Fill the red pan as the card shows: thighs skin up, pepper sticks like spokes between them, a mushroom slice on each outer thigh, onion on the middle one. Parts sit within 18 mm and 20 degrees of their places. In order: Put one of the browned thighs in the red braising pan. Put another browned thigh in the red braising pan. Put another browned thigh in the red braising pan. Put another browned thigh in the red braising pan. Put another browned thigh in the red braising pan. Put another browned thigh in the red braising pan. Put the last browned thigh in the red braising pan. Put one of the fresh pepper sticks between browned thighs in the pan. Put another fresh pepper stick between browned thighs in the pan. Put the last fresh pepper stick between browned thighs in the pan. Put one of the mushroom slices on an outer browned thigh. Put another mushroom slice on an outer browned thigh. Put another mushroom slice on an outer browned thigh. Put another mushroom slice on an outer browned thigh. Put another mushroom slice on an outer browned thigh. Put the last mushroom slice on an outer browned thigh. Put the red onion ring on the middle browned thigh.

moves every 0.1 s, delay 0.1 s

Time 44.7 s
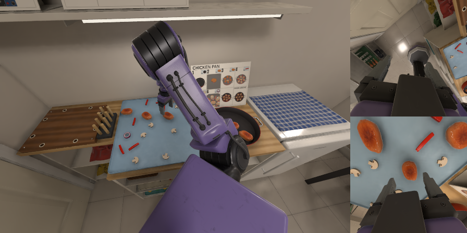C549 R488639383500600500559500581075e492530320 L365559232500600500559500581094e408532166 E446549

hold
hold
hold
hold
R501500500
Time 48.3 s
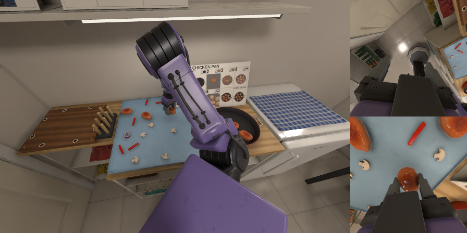C549 R499640384500600501570500572050e497528321 L365559232500600500559500581094e409532167 E446549

R570496500499523500500e522493511
R571499500500523499500
R572500499500523499500
R572500499500523499500
R572500499500524499500
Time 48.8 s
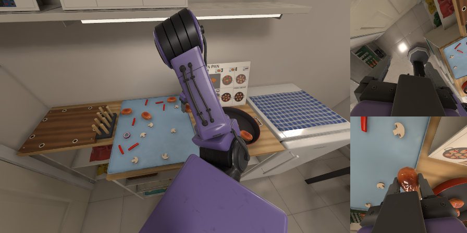C549 R524638383500600500587500549050e505526325 L365559232500600500559500581094e409532166 E446549

R572500499500524500500
R572500499500524500500e528506518
R572500499500523500500
R571500500500523499500
R571500499500523499500
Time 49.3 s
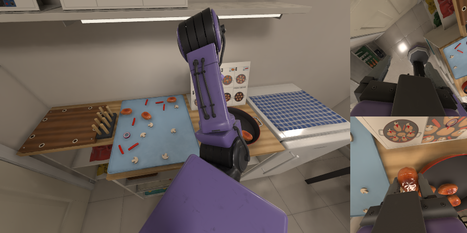C549 R556638383499600500599501514050e520527334 L365559232500600500559500581094e409532166 E446549

R571500500500524499500
R572500499500524499500
R571501500500523499500
R569502499500522499500e536520517
R560508499500519499500e533521516
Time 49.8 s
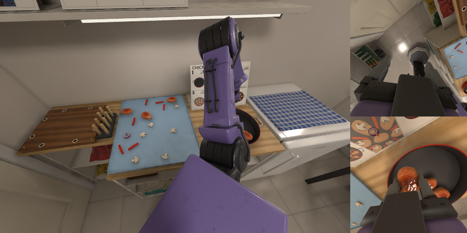C549 R582638383499600500599501484050e532532340 L365559232500600500559500581094e409532166 E446549

R548514500501516499500e529522514
R531517500501510499500
R516516500
R506510500500502500500
R501505500500501500500
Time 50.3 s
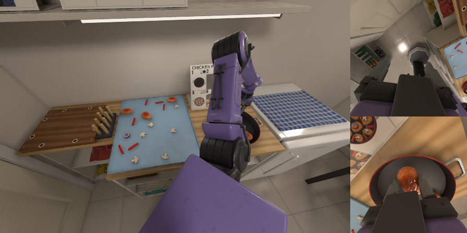C549 R600643382500600500594500465050e543539345 L365559232500600500559500581094e409532166 E446549

hold
hold
R499503499
R499507499500501500500
R498515498500502500500
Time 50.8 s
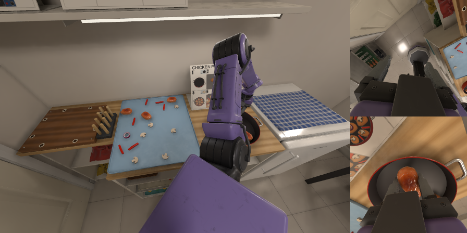C549 R601645383500600500593500464050e544541345 L365559232500600500559500581094e409532166 E446549

R497520498
R498522498500502500500
R498519499
R500514499
R499510499
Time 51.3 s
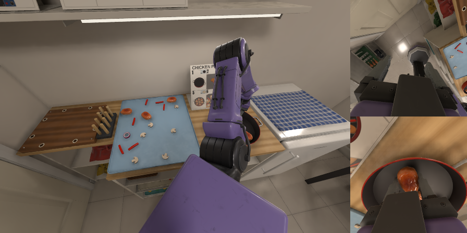C549 R600653382500600500592500461050e546544347 L365559232500600500559500581094e409532166 E446549

R500506500
R500504500500500500515
hold
hold
hold
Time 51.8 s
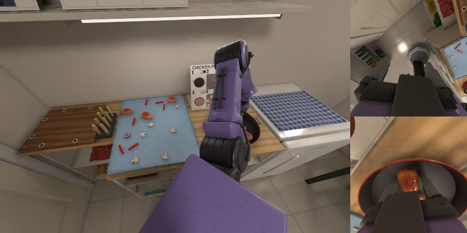C549 R600655382500600500592500461065e546545348 L365559232500600500559500581094e409532166 E446549

R500499500
R500493500
R499484500
R494470500500498500500
R485458500501495500510
R466459501501490500500
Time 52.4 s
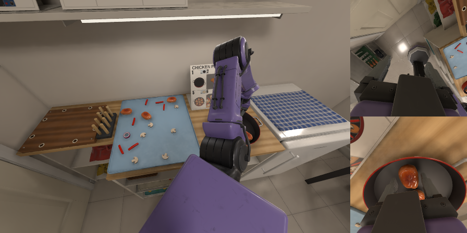C549 R598647382500600500593500463066e543540345 L365559232500600500559500581094e409532166 E446549

R449468502501484499500e459471482
R435482503501480499500e456476483
R428492504502478500500e457480482
R425498504502477500500
R425499504502477500500
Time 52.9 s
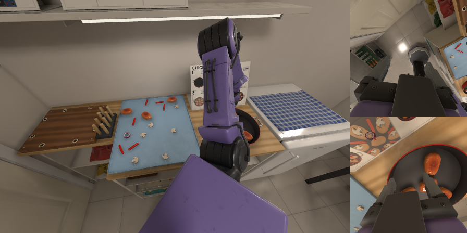C549 R577639383501600503599500485075e530531339 L365559232500600500559500581094e409532166 E446549

R425499504501477500500
R425499504501477501500
R424500504502476501500
R424500504502476501500e471494482
R424500504502476501500e471497482
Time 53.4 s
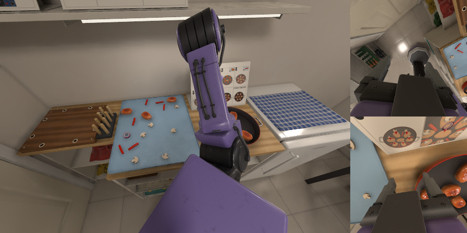C549 R543639386499600506598499522075e513526330 L365559232500600500559500581094e409532166 E446549

R425500504502477501500e472499484
R425500503502477502500e475501485
R424499504502477502500e477502487
R424499504501477502500e478504488
R424500504501477502500e479506490
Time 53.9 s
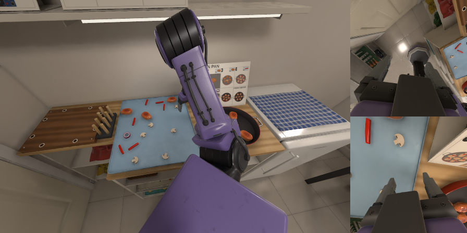C549 R512639388496600507585500552075e502526324 L365559232500600500559500581094e409532166 E446549

R425500504501477502500e479508492
R424500504502476502500
R424499504502476502500
R424499504502476502500
R425499504501477502500
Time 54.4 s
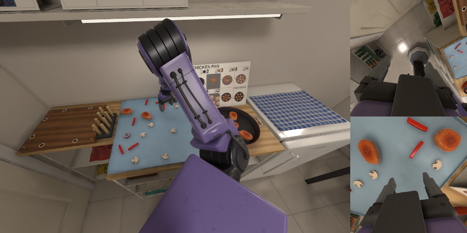C549 R482639389492599507564500577075e494530321 L365559232500600500559500581094e409532166 E446549

R424500505501477503500
R424500505501477503500e481522505
R424500505501477503500
R424499505501477503500
R425499504501477503500
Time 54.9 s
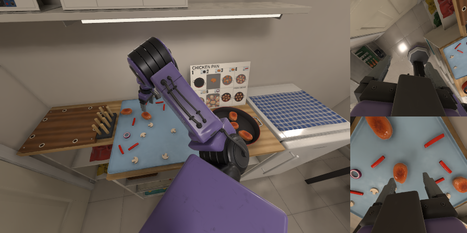C549 R451639391487599505535500594075e486540323 L365559232500600500559500581094e409532166 E446549

R425500505501477503500
R428502505501477503500
R436507505501480502500
R448513505500484502500
R466516503500490502500
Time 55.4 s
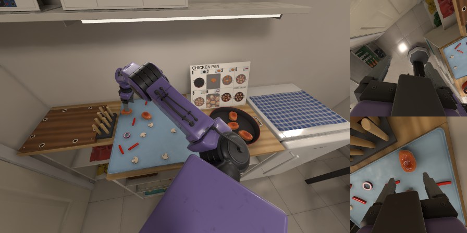C549 R422640393484599501506500600075e480558330 L365559232500600500559500581094e409532166 E446549

R482516503
R493511502501498501500
hold
hold
hold
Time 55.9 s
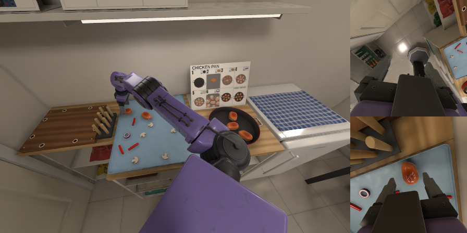C549 R418645393483599500501500600075e480567332 L365559232500600500559500581094e409532166 E446549

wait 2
R500503501
R499507501
R498514502
R497520503
R497521503
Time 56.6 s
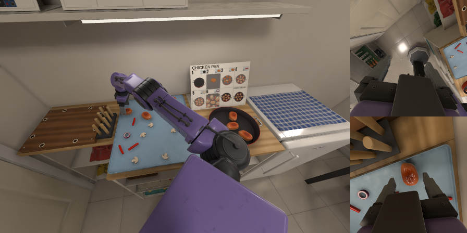C549 R417646394483598500501500600075e480569333 L365559232500600500559500581094e409532166 E446549

R498519502
R499514501
R500510500
R500506500
R500503500
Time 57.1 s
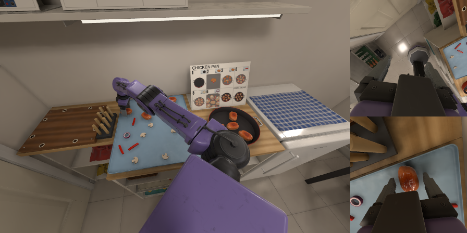C549 R417654394483599500501500600075e480577334 L365559232500600500559500581094e409532166 E446549

R500502500
hold
hold
R500500500500499500471
hold
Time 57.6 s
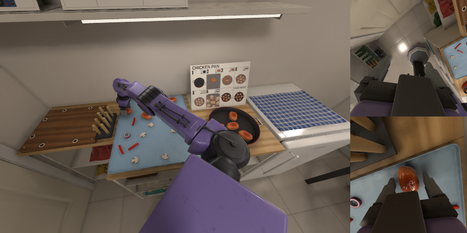C549 R417655394483598500501500600075e480577334 L365559232500600500559500581094e409532166 E446549

hold
hold
R500499500
R500493500
R501485500500501500494
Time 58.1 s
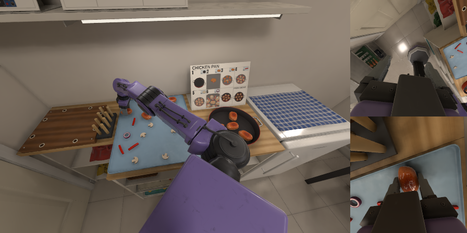C549 R417654394483599500500500600050e480577334 L365559232500600500559500581094e409532166 E446549

R504470499
R510457497500503500500e498453489
R525456493500508500500
R543462489500514500500
R558476485500519500500
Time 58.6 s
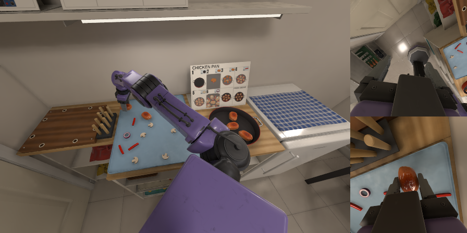C549 R423640393482598502508499600049e480557329 L365559232500600500559500581094e409532166 E446549

R568487483499522499500
R572496482499523499500
R574499482499523499500e517457477
R574500482499523499500
R573500482499524499500
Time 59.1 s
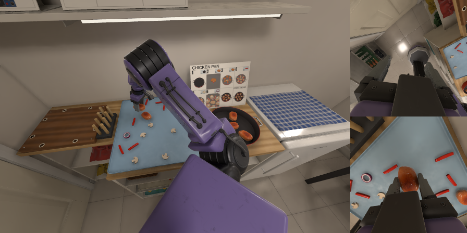C549 R450637386483598507538500593049e487535319 L365559232500600500559500581094e409532166 E446549

R573500481499524499500
R573500481500524499500e520474485
R573501481500524500500e521476487
R573501482500524500500e521479489
R573501482499524500500
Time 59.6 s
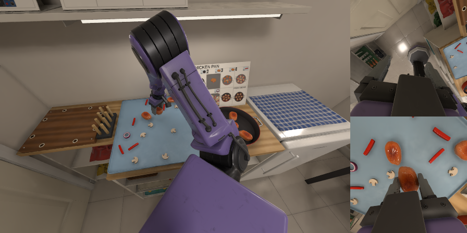C549 R480637379486598512566500575049e496524314 L365559232500600500559500581094e409532166 E446549

R573500482499524499500
R573500482499524499500
R573500482500524499500
R573501482500524499500e524488498
R573501481500524499500e524490500
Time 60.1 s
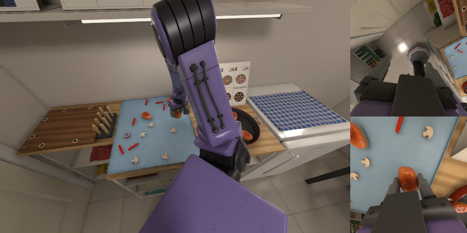C549 R509637372491598516587500549049e507517312 L365559232500600500559500581094e409532166 E446549

R573501481499524499500e524492502
R573500482499524500500e526493503
R573500481499524500500e526495504
R573500481500524499500e525496505
R573501478500524499500e517499508
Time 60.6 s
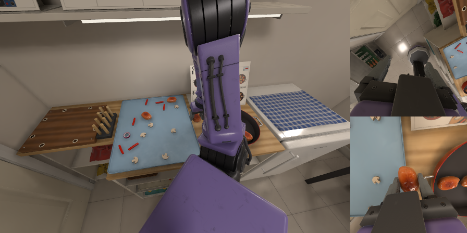C549 R539637364496598517598501518049e518514313 L365559232500600500559500581094e409532166 E446549

R572501477500524499500e508504513
R571501473500524499500e501508517
R569500471500524499500e502510520
R567500466500524499500e506510521
R563501462500523499500e512510521
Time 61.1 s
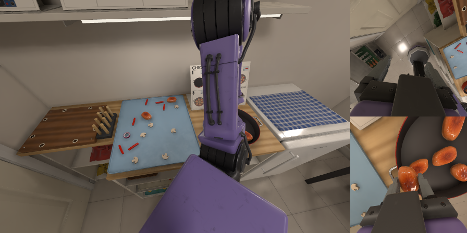C549 R567638353502598518599501484049e523516319 L365559232500600500559500581094e409532166 E446549

R554506463499520499500e517512523
R544513468499516499500e520514525
R530516479499511499500e518514524
R517516488e514513520
R508511495500503499500e507508513
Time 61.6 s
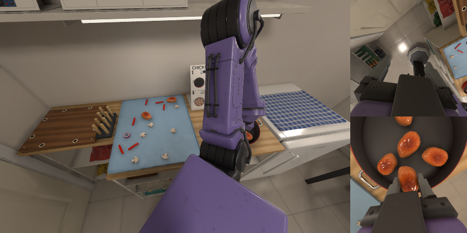C549 R583642341505599516593501464049e530521328 L365559232500600500559500581094e409532166 E446549

R503506498
hold
hold
hold
R500500500
R500502500
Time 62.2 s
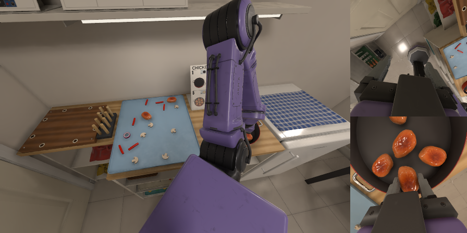C549 R584644341506599516593500463049e531522330 L365559232500600500559500581094e409532166 E446549

R500505500e501504505
R500510500500501500500e502508510
R501517500e506512515
R501521500500502500500e513513515
R501521500e516511512
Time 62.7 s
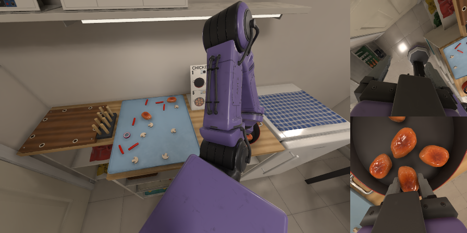C549 R584649341506599516593500462049e533525334 L365559232500600500559500581094e409532166 E446549

R501517500e515508508
R500512499e511506505
R500508499
hold
R500503500500500500515
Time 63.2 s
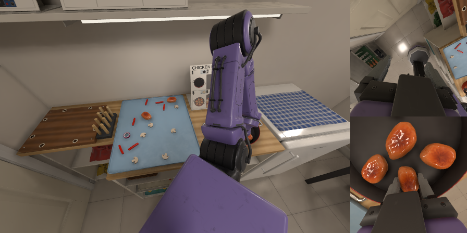C549 R584654341507599516592500461049e537528336 L365559232500600500559500581094e409532166 E446549

hold
hold
hold
R499497500
R499491500
R498480501500499500500
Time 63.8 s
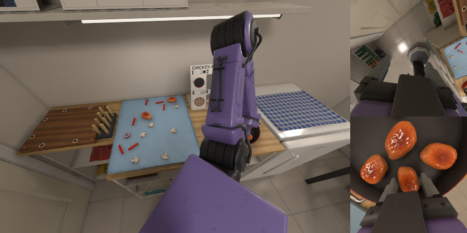C549 R584654341506599516592500461064e537528336 L365559232500600500559500581094e409532166 E446549

R494465504500498500500
R483459510500495500510
R467462520499491500500e442488475
R452474528498487501500e441494476
R442486534497485501500e446500479
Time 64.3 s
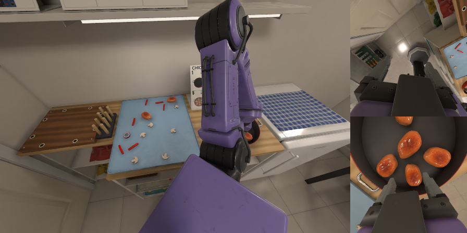C549 R577641345506598516594500467074e519522327 L365559232500600500559500581094e409532166 E446549

R438495536497484501500e453503480
R435499535497483501500e458505481
R434500532497482501500e462506481
R431500529497482501500e465507480
R430501526497482501500e467507480
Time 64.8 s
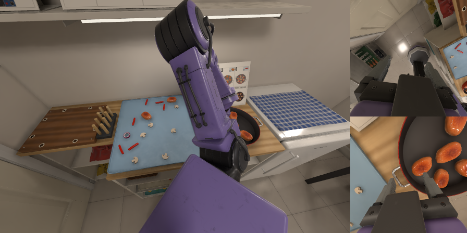C549 R552638359502599513599500489074e501524319 L365559232500600500559500581094e409532166 E446549

R429501524498482501500e469508480
R428501522498482501500e472509480
R428501520498482501500e474510481
R427500518497483500500
R427500517497483500500
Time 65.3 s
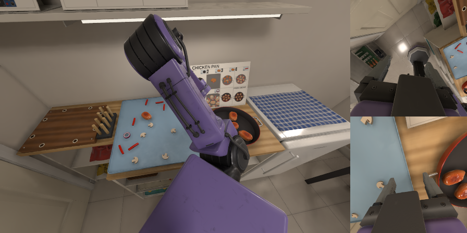C549 R524639369499600509599499514074e488528311 L365559232500600500559500581094e409532166 E446549

R426500516497483500500
R426501515497482500500e489508494
R426501515498482500500e492508498
R427501516498482500500e496506504
R427500516498483500500
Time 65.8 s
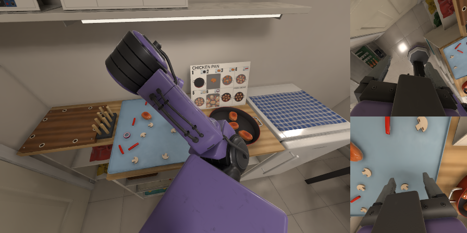C549 R495639375499600505593499538074e483532308 L365559232500600500559500581094e409532166 E446549

R428500516498483500500
R428500515498483500500
R429501515498483500500
R434504514498484500500
R443510512498486500500e488529515
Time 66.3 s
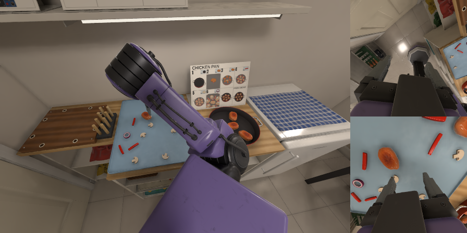C549 R465639382499600501581500559074e479540312 L365559232500600500559500581094e409532166 E446549

R457515509499490500500
R474517506500494500500
R488515503
hold
R499504501
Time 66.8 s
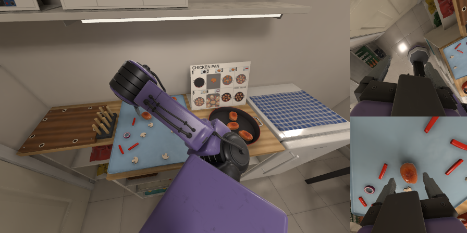C549 R452645385500600500574500568074e476548316 L365559232500600500559500581094e409532166 E446549

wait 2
R500500500
hold
R502503499500499500500
R503506499
R504513498500498500500
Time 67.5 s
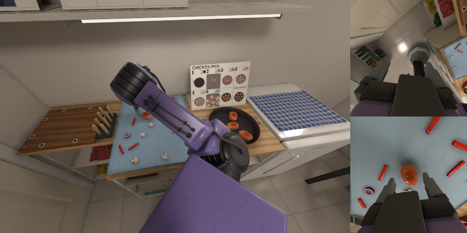C549 R452646385500600500573500568074e476548316 L365559232500600500559500581094e409532166 E446549

R505519497500497500500
R504521497
R503519498500498500500
R502515499
R501510500
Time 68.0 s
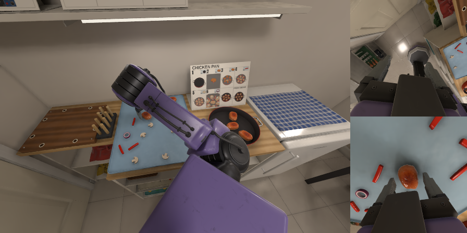C549 R453653384500600500571500570074e475551318 L365559232500600500559500581094e409532166 E446549

R500506500
R500504500
hold
hold
hold
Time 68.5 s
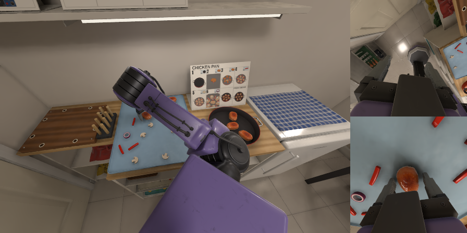C549 R453655384500600500571500570074e475552318 L365559232500600500559500581094e409532166 E446549

R500500500500500500471
hold
hold
hold
R500497500
R500491500
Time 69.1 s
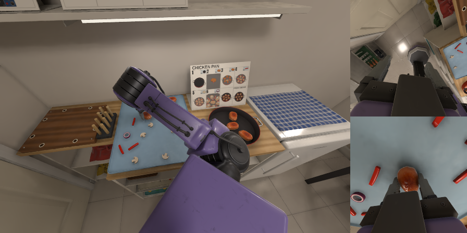C549 R453655384500600500571500570050e475552318 L365559232500600500559500581094e409532166 E446549

R502480500500500500494
R505465500e505480490
R516456499e509472487
R533457498500501500500e513467487
R551468497e517467491
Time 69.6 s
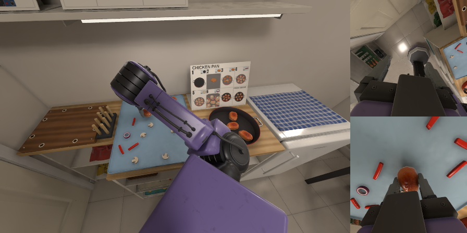C549 R456644384500600501571500570050e478543315 L365559232500600500559500581094e409532166 E446549

R564481497499502500500e519471496
R570492497499502500500
R572498497
R572500497500502499500
R573500497500502499500e522484510
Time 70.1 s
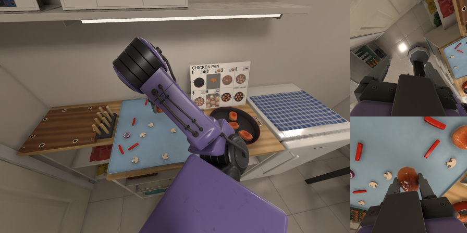C549 R482638383499600500573500569050e486533315 L365559232500600500559500581094e409532166 E446549

R573500496500502499500e523486512
R573500496e525488514
R573500497500502500500e527489515
R573500497
R573500497500502499500
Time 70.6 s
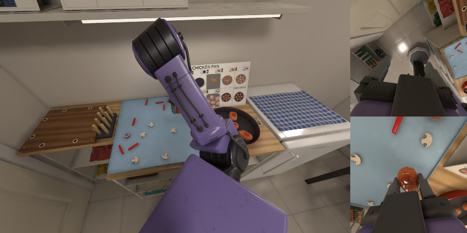C549 R511638382499600500574500567050e497527321 L365559232500600500559500581094e409532166 E446549

R573500497500502499500
R572500497500502499500e533496519
R572500497500502499500e534498519
R572500497500502499500e535500519
R573500497500502500500e537501519
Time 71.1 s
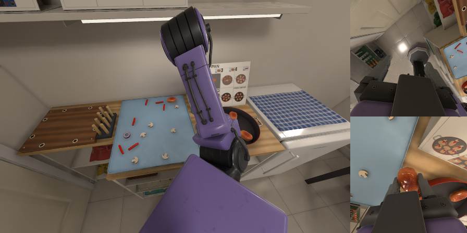C549 R541638380500600500576500565050e511525328 L365559232500600500559500581094e409532166 E446549

R573500497500502500500
R572501497
R567504497500502499500
R557510497
R542515498
